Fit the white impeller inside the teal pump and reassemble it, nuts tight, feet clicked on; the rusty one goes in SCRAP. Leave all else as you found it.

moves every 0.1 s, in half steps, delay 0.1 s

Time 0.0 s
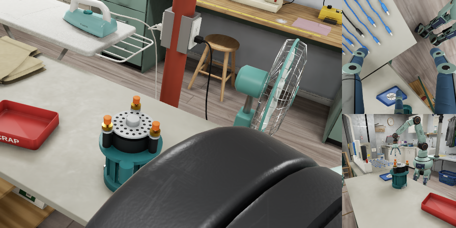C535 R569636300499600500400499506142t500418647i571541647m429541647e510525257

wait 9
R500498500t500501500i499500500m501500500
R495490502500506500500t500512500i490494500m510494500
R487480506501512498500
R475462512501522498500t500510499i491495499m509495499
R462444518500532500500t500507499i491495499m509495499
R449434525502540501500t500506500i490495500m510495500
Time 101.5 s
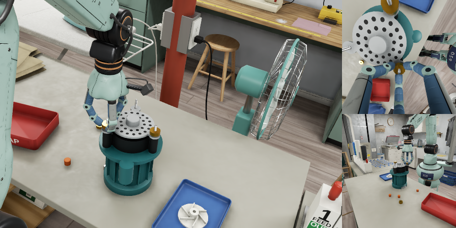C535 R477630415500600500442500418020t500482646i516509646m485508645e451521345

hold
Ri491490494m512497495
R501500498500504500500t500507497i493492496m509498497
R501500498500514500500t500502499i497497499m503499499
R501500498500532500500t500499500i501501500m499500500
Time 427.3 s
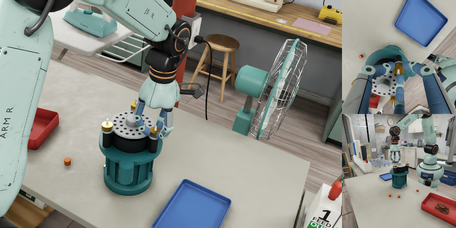C535 R507630413500600500457500410020t500481646i516508646m486511647e461525352

R498500499500468500500t500499500i501500500m499501500
R497500501500434500500t500497500i503501500m498502500
R499500502498400499500t500497500i503501500m498502500
R500500500498384499500m498501500
R501500498500382500500
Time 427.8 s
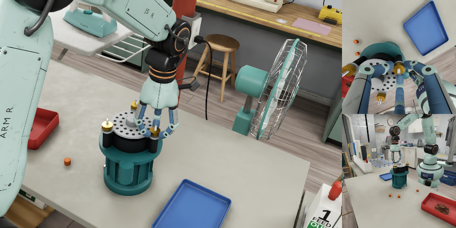C535 R506630413500600500492500400025t500478647i518509647m484512647e461525352

R501500498500380500500i501501500m498500500
R500500500500382500500
R499500502500382500500i500501500m498499500
R500500500500382500500i500501500
R500500500501382498500
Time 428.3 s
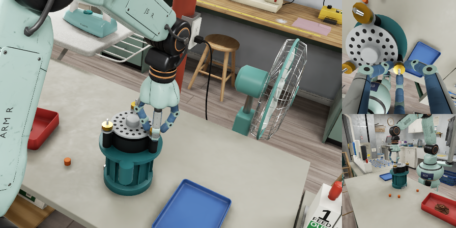C535 R506630413500600500585500448029t500477647i520510647m481513647e461525352

R500500500501382498500i500501500
R500500500498380499500
R500500500498382499500
R502500501500382500500
R500500500500382500500
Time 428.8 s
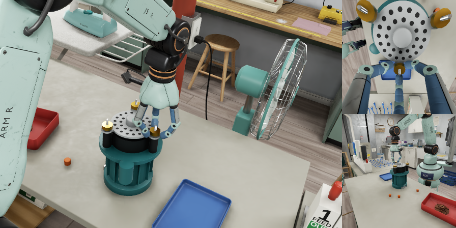C535 R506630413500600500578500562029t500477647i520511647m480512647e461525352

R500500500498380499500
R500500500498380499500
R500500500500382500500
R500500500500382500500
R500500500501380498500
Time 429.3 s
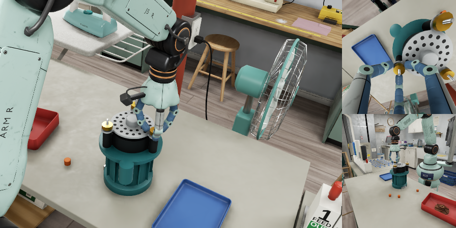C535 R506630413500600500479500598029t500477647i520511647m480512647e461525352

R500500500499380497500
R500500500498382499500
R500500500500382500500
R500500500500380500500
R500500500501382498500
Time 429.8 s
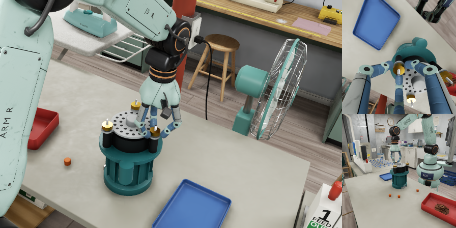C535 R506630413500600500403500525029t500477647i520511647m480512647e461525352

R500500500501382498500
R500500500498390499500
R500500500498432499500
R500500500500474500500
hold
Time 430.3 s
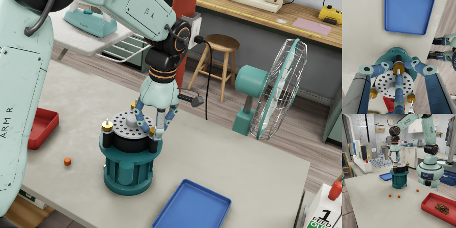C535 R507630413500600500424500435029t500477647i520511647m480512647e461525352

hold
R500500500500502500500t500505500i495497500m505497500
R500500500500506500500
R500500500500510500500t500502500i495497500m505497500
R500500500500520500500t500501499i498499499m502498499
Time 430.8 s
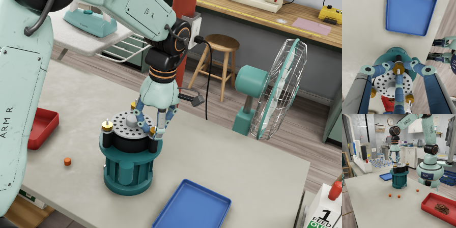C535 R507630413500600500424500435024t500480647i517510647m483510647e461525352

R500500500500556500500t500506497i494497496m507495496
R500500500500596500500t500510496i488494494m512492493
R500500500502616501500t500512495i485493492m515490491
R500500500502620501500m514490492
R500500500500620500500
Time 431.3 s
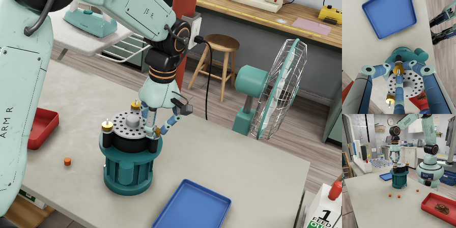C535 R506630413500600500400500493020t500481646i516508646m485510647e461525352

R500498500499620502500
R500498500501620503500i485495493
R501500498502620501500
R501498498500620500500
R500498500499620502500
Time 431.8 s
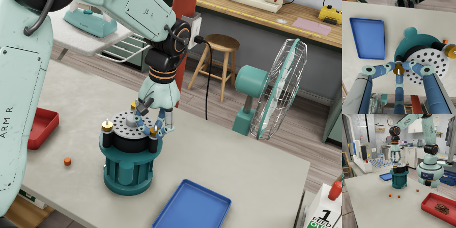C535 R506631413500600500440500580020t500482646i516508646m485510647e461525352

R502500501499620502500m514488492
R503498499500620500500
R501498498502620501500
R501498498502620501500
R501498498500620500500
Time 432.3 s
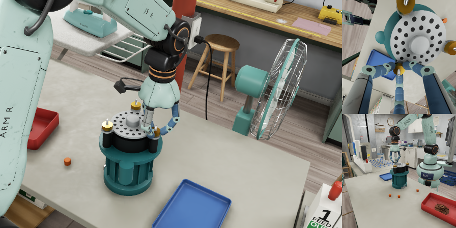C535 R506631414500600500556500583020t500482646i516509646m485510647e461525352

R501498498500620500500
R501498496502620501500
R501498496502620501500
R499498497501620503500i484495492
R499498497499620502500
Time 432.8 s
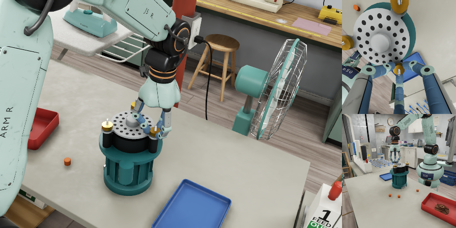C535 R507631414500600500600500497020t500482646i516508647m485510647e461525352

R499498497500620500500
R499498497500620500500
R499498497502618501500t500510496i483497493m512487492
R499498497502620501500
R498498499500622500500
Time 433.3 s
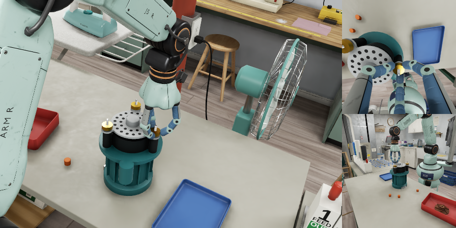C535 R507631413500600500542500409020t500482646i517507647m486511647e461525352

R500498500499612502500m508485493
R500500500499570502500
R500500500500488500500m506482493
Ri485497493m505481493
hold
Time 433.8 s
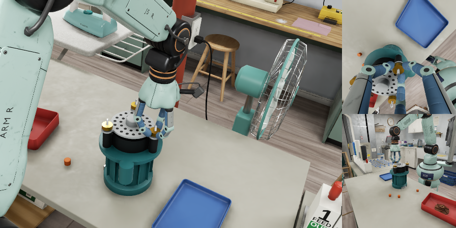C535 R506631413500600500468500405020t500480647i515508646m489512646e461525352

R499500502500500500500
hold
Rt500510496i489497495m507487494
Rt500504498i496499498m502495498
Rt500499500i501500500m499500500
Rt500497500i502501500m497501500
Rt500495500i504502500m495501500
R500500500t500492500i507505500m490502500
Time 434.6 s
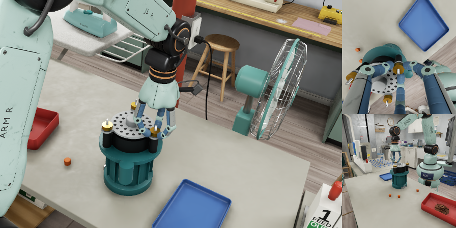C535 R506630413500600500473500404025t500478647i517510647m485513647e461525352

Rt500496500i507504500m492501500
Ri504502500
Rm498499500
hold
R500498500
R500488500500496500500
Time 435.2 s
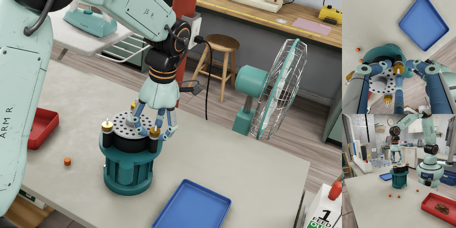C535 R506630413500600500473500404038t500473647i523513647m477514647e461525352

R497474501500490500500
R489458513500476500500
R479446529500464500500
R462462554500460500500
R447486579500458500500
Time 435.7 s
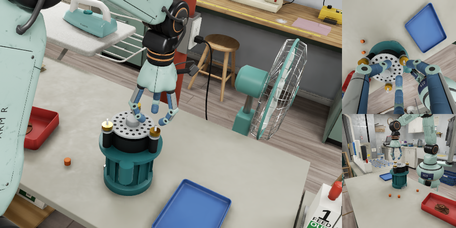C535 R503621418500600500493500400038t500473647i523513647m477513647e459524350

R438500593500458500500
R439502591500458500500
R437500590500458500500
R437500590500458500500
R439510589502456501500
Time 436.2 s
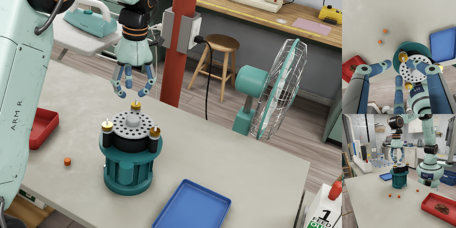C535 R489620440501600499529499404038t500473647i523513647m477513647e458530363

R441524585501452503500
R449548573501448503500
R460572560502444501500
R474592539502446501500
R487606519502452501500
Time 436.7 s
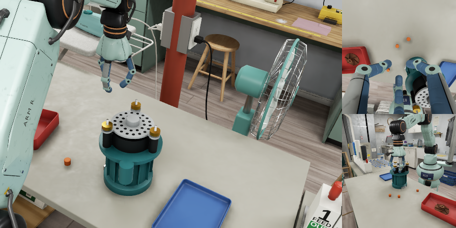C535 R474632462500600499573499431038t500473647i523513647m477513647e456543380

R497610508502456501500
R501610503502458501500
R500602500501460498500
R500590500501464498500
R500566500502474501500
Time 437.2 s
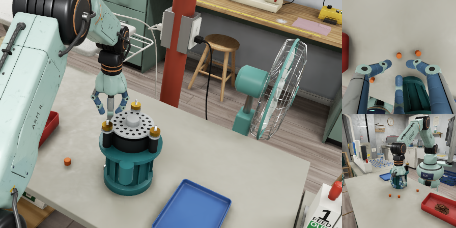C535 R473659464500600499593500462038t500473647i523513647m477513647e457554389

R501544498502484501500
R501520498500492500500
hold
hold
R500508500t500503499i498499500m503499500
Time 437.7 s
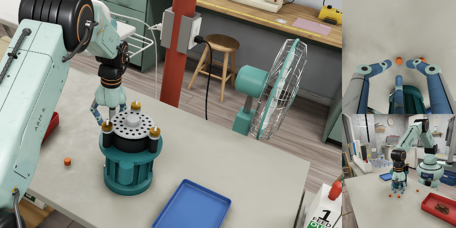C535 R473669464500600500597500476038t500473647i523513647m477513647e458558392

R500520500t500505498i496498498m505497498
R500536500t500503500i498499500m502499500
R500546500t500503499i496498498m504498498
R500540500t500499501i501501501m499501501
R500526500i501500501m499500501
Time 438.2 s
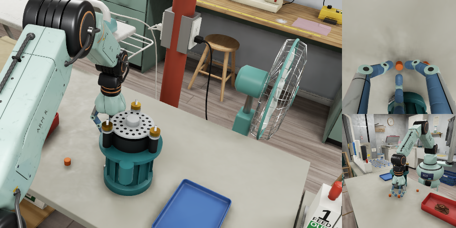C535 R473677463500600500597500476029t500477646i519511645m481511645e458562395

R500512500
hold
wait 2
Rt500506500i496498500m505498500
hold
Rt500506500i495498500m505497500
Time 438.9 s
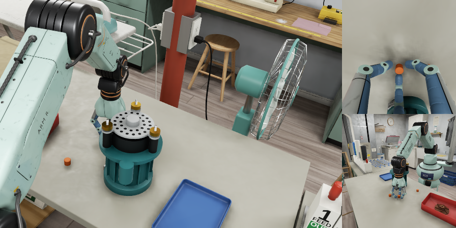C535 R473680464500600500597500476030t500477647i520511647m480511647e458564396

Rt500506500i495498500m505497500
Rt500506500i495497500m505497500
Rt500506500i495497500m505497500
Rt500502499i499499499m502499499
Rt500505497i494496496m507496496
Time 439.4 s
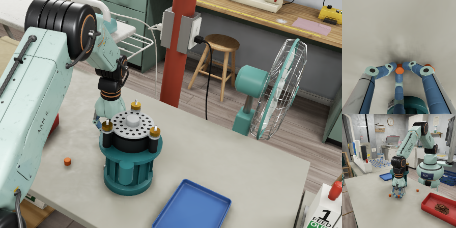C535 R473680464500600500597500476015t500486648i514509647m486508648e458564396

Rt500509495i489493493m512493493
Rt500511494i486492492m514492491
R500494500m514492492
R500480500
R500458500
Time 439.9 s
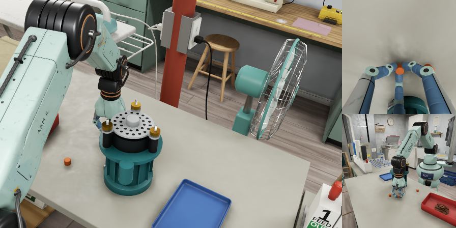C535 R473679464500600500597500476012t500487646i514508646m488507646e458564396

R500430500
R500410500
R502396501
R500392500
R501390498
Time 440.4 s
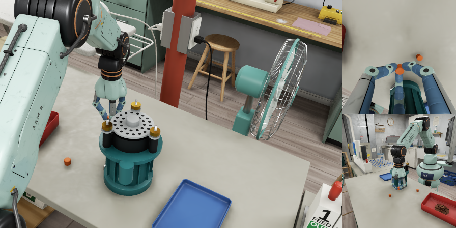C535 R473660464500600500597500476012t500487646i514508646m488507646e457554389

R501390498
R503392497
R511396487
R526408467
R544430447
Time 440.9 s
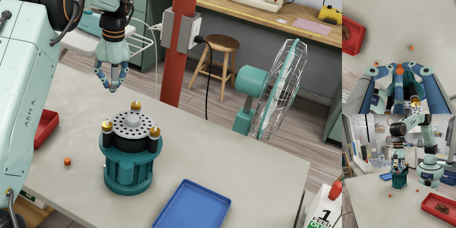C535 R474630462500600500597500476012t500487646i514508646m488507646e456543380

R560462430
R565486423
R562496426
R548504442
R529510466
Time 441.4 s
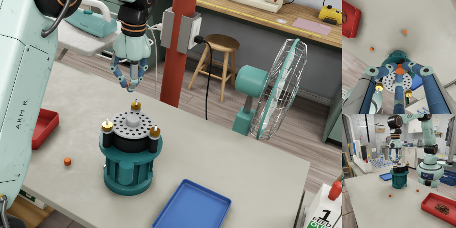C535 R489620444500600500597501476012t500487646i514508646m488507646e459532366

R514512484
hold
hold
hold
hold
R497502501
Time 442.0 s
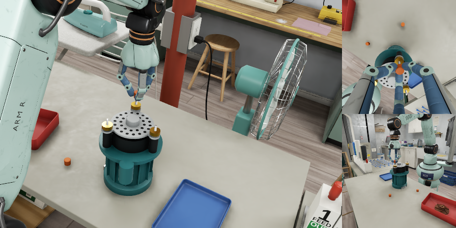C535 R493622439500600500597500476012t500487646i514508646m488507646e460531364

R497506501
R498506499
R500508500
R500508500
R500510500
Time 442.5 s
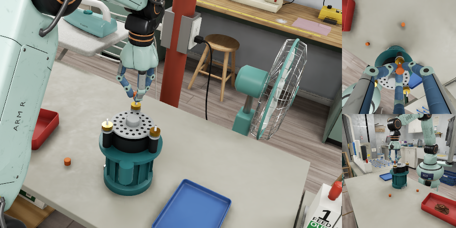C535 R492623439500600500597500476012t500487646i514508646m488507646e460531364

R500510500
R500510500
R500510500
R500508500
R500504500
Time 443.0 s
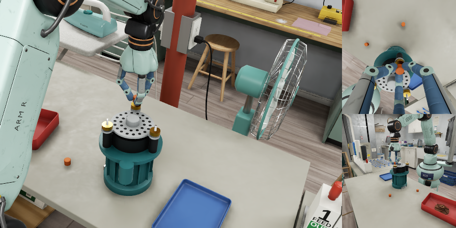C535 R492626439500600500597500476012t500487646i514508646m488507646e460532365

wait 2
Rt500505498i493496497m507497497
Rt500499500i499500500m501500500
Rt500498500i502501500m498501500
Rt500496500i503502500m497502500
hold
Rt500497500m498501500
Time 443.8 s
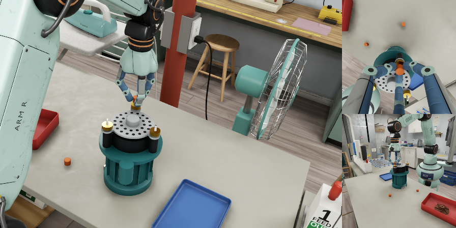C535 R492626439500600500597500476018t500484646i516510646m486509646e460532365

Rt500498500i500499500m498501500
Ri500499500
R500494500t500499500
R500482500
R502474501
R502474501i500501500
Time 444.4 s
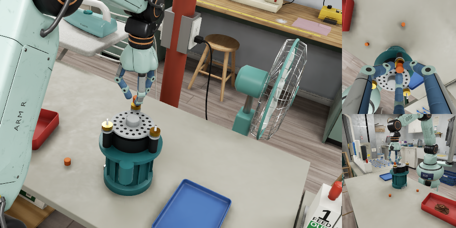C535 R492624439500600500597500476022t500481646i517509646m483510646e460531364

R502480501
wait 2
R500500500
hold
Rt500504500i497497500m504497500
hold
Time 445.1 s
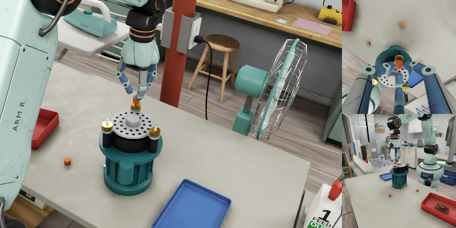C535 R493620440500600500597500476022t500481646i517510646m483510646e460531363

Rt500504500i496498500m504497500
Rt500504500i496498500m504498500
Rt500504500i496498500m504498500
Rt500504500i496498500m504498500
Rt500504500i496498500m505497500
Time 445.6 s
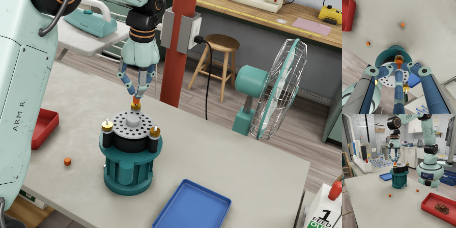C535 R493620440500600500597500476010t500487646i512507646m489506647e460531363

Rt500504500i496498500m505497500
Rt500504500i496497500m505497500
Rt500504500i496497500
R500502500t500502499i497498498m504498498
R500506500t500505498i494497497m507496496
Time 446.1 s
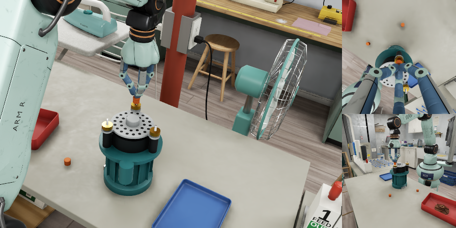C535 R493620440500600500597500476000t500492647i508504648m493504648e460531363

R500510500
R500510500i494497497
R500512500
R499516502
R499520502
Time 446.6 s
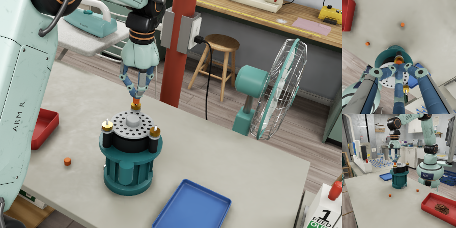C535 R493622439500600500597500476000t500492647i507503647m494503647e460531364

R499524502t500507496i491496495m509495495
R499528502
R499530502
R501502503500500500500t500507497i492496496
R499502502
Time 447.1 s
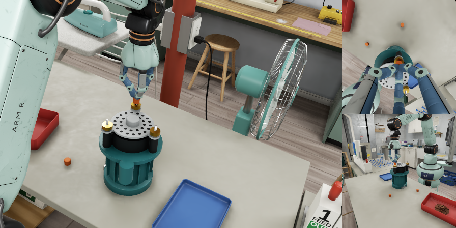C535 R493622439500600501597500476000t500492647i507503646m495503646e460531364

R499502502
Rt500508496i490495494m511494494
Ri489494494m512493494
Rt500509495i488493493m513492493
R498500499m512492492
R496492499499494502500t500501498i496498496m504497496
R486482497499484502500t500488500i509505499m490505499
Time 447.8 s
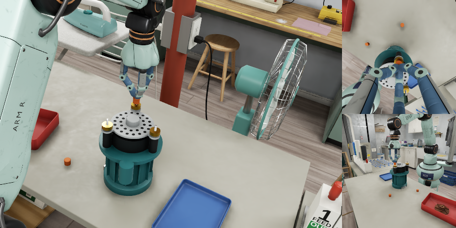C535 R493622440500600501597500476000t500493647i507503647m495503647e460531363

R461482491500472500500t500481500i517510500m483511500
R433488485501464498500t500483500m483511500
R412494480500458500500m489507501
R402498478498454499500t500497500m495502500
R400502478498450499500i501501500
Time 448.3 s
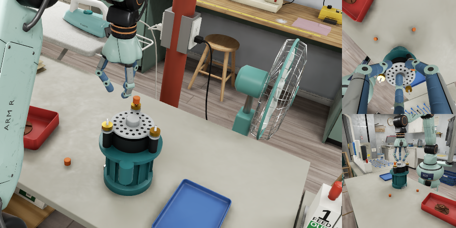C535 R479618437500600501600500503035t500474646i522512646m478513646e454527358

R402510478499450502500
R406526478499444502500
R417546482500440500500
R437568486500440500500
R456586491499440502500
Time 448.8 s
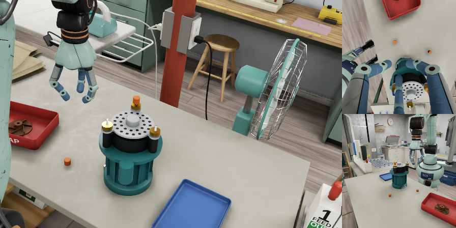C535 R456622432501600500589499546037t500473647i523513647m477513646e447524353

R478598497499444502500
R492602499500450500500
R498604499500452500500
R500600500500454500500
R502592501500458500500
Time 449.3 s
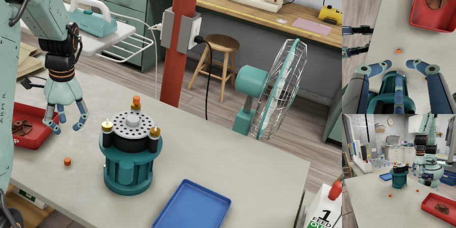C535 R448650430500600500549500587037t500473647i523513647m477513646e446530364

R500580500502464501500
R500556500502474501500
R500534500500484500500
R500514500
R500504500500498500500
